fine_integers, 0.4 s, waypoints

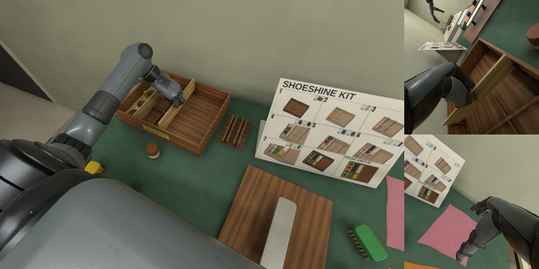R 461 -520 248, 0 0 -100, 100 0 0, 96, tips 17 -13 122, 29 106 123, 6 107 125, -18 107 121. L 525 381 99, 28 -1 -96, 1 100 -1, 0, tips 17 -37 123, 24 -54 124, 6 -53 124, -14 -42 56. Base. Head 29 56. Camera 113 34 662, 49 27 -83, 48 -88 0
46126,-52016,24806,-22208,-22213,1,9600,1685,-1264,12196,2906,10597,12349,560,10689,12459,-1797,10680,12108,52519,38074,9908,158,28553,-136,0,1678,-3731,12262,2413,-5399,12391,560,-5327,12423,-1353,-4247,5616,0,0,0,4981,9781

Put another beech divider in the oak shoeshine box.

46120,-52025,24804,-22209,-22213,0,9600,1683,-1258,12197,2905,10593,12351,560,10686,12460,-1797,10676,12109,52560,38088,8992,169,28532,-50,0,2092,-6473,10922,2314,-3971,11722,560,-3870,11560,-1335,-4211,5687,0,0,-1,4977,9781
